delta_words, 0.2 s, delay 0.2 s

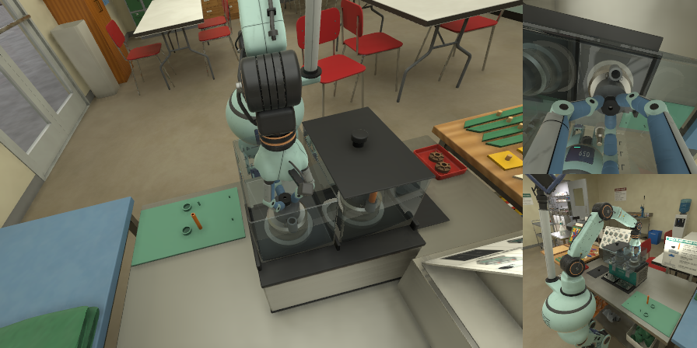R -11 411 336, 0 100 0, -99 0 13, 20, tips 0 -18 145, 17 8 146, -14 10 146. Base. Camera 1418, -10 70 70, 99 15 0

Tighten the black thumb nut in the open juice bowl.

R up 1 near 2 cw 34 close 15t500521488i471487482m525484482 B500500500
